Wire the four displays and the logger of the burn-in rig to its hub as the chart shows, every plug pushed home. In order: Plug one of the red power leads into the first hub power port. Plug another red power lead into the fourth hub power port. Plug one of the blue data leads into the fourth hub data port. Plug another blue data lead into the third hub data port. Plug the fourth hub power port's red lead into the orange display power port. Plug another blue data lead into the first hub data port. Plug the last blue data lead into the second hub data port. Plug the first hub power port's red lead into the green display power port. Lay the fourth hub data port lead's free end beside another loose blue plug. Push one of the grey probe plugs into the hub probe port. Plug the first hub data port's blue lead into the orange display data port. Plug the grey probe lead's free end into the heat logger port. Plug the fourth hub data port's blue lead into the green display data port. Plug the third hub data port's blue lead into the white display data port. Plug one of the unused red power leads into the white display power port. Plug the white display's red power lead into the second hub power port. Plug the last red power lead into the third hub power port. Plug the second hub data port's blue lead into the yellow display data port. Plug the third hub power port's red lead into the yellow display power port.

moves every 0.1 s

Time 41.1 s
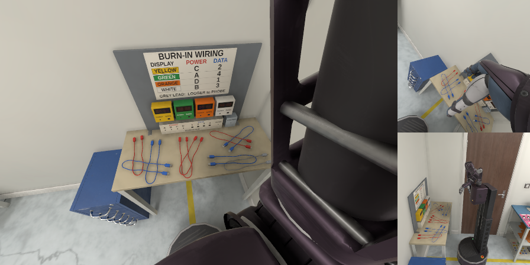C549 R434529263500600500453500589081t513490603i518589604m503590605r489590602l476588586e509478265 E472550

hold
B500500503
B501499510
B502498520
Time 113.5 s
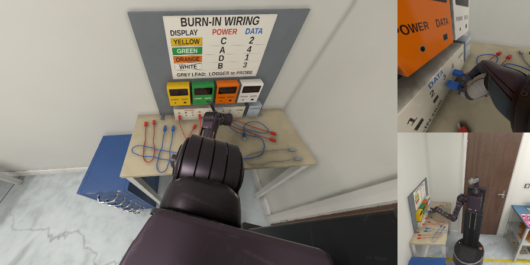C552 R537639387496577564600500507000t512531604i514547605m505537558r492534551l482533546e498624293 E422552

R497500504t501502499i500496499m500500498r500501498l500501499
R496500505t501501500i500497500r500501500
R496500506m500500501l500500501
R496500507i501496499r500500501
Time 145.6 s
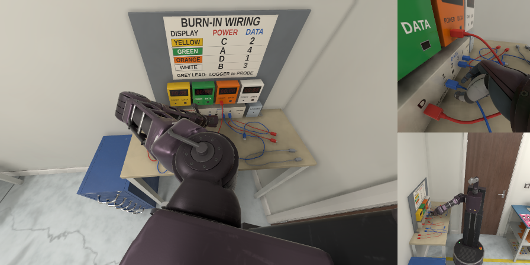C552 R517640384496577564600500507013t512521605i513558606m505536560r491534553l482533547e451567326 E422552

Rm500500502r500500502
Rr500500501l501500501
hold
R499499500m500501501
Rl500500501
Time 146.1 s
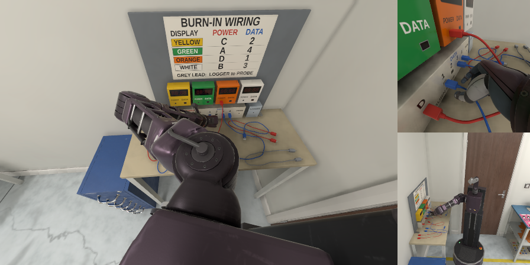C552 R517640384496577564600500506013t512522605i513557605m505536562r492534555l482532550e451566326 E422552

R499499500
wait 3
Rt500506500i500496500
hold
Rt500506500i500495500
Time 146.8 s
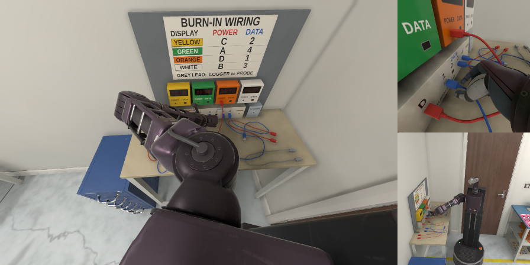C552 R517640384496577564600500507008t513525605i513555605m505537562r492534555l482532550e450566326 E422552

Rt500504500i500495500
Ri500495500
Rt501508498i501493498l500500499
Rt500502500i500499500l500501500
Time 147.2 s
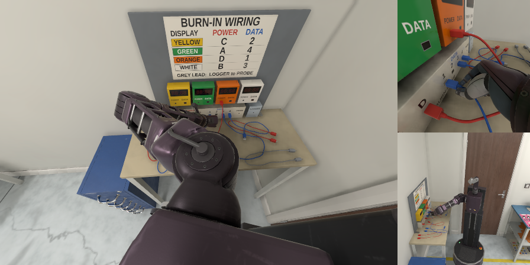C552 R517640384496577564600500507000t513530605i513549605m505537562r492534555l482532550e450566326 E422552

Rt500499500
R500500500i500501501
R500500502
R500500503l500499500
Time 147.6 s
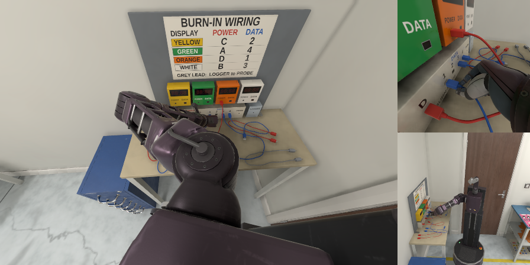C552 R517640384496577564600500506001t513530605i513549606m505537562r492534555l482533550e451566326 E422552

R500499504
R499499504501499500500i500499500
Rt500501500
Rt501501500
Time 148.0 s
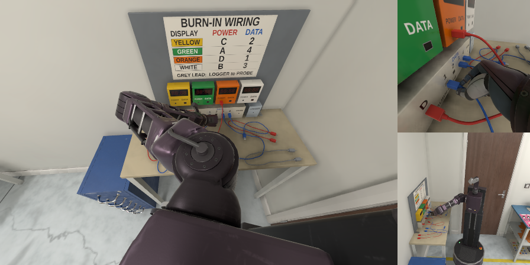C552 R517640385496577564600500507002t512529605i513550606m505537562r492534555l482532550e451567327 E422552

Ri500498499
Ri500497499
Rt503502500i501496499
R499500502t504502500i501496499
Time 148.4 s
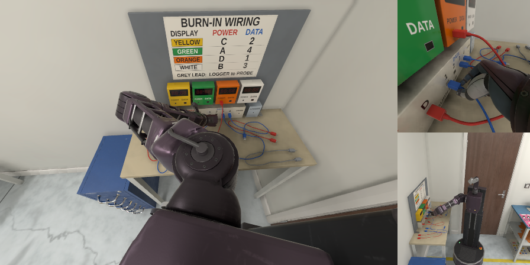C552 R517640386496576564600500507003t510529605i513551606m505537562r492534555l482532550e451567327 E422552

R499500503i501495498
R499500504t505503499
hold
R500500504t506504499
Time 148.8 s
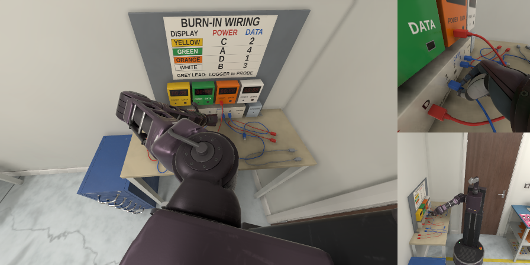C552 R517640386496577564600500507003t510528604i513550605m505537562r492534555l482532550e451567327 E422552

Rt505505499
Rt504511497i501491497m500500499r500500499l501501499
Rt505519493i503484493m500500497r500500497l501500498
Rt506524490i504479490
R499500503t507522491m500500497l501500498
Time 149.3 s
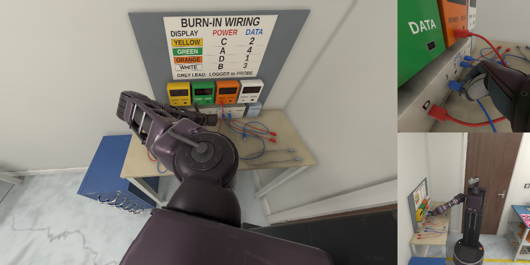C552 R517640386496577564600500507000t508530604i513549605m505537560r492534553l482533549e451567327 E422552

R500499504t507524490i504477489m500500497r500500498l501500498
R500499505t507525489i504476488r500500498
R500500506i504477489m500500497r500500498l500500498
R499500506t508523490i504478489r500500498l500500498
